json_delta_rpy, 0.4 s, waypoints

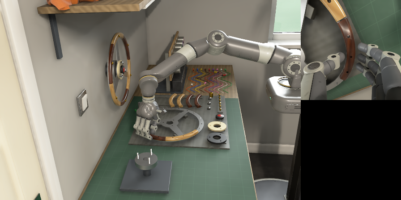R 756 211 51, 3 5 -100, 51 86 6, 32, tips 0 -28 176, 30 26 178, 0 27 178, -30 26 178. Base. Camera 473 1546 879, 18 -89 -43, -98 -17 -6

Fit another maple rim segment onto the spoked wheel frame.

{"arm": {"position": {"x": -4.3, "y": -31.9, "z": 39.3}, "rotation": {"roll": 0.0, "pitch": -0.1, "yaw": -3.4}, "grip": 0.19, "thumb": {"thumb_x": 0.0, "thumb_y": 0.7, "thumb_z": 0.0}, "index": {"index_x": 0.0, "index_y": -1.3, "index_z": 0.0}, "middle": {"middle_x": 0.0, "middle_y": -2.0, "middle_z": 0.0}, "ring": {"ring_x": 0.0, "ring_y": -1.2, "ring_z": 0.0}}}
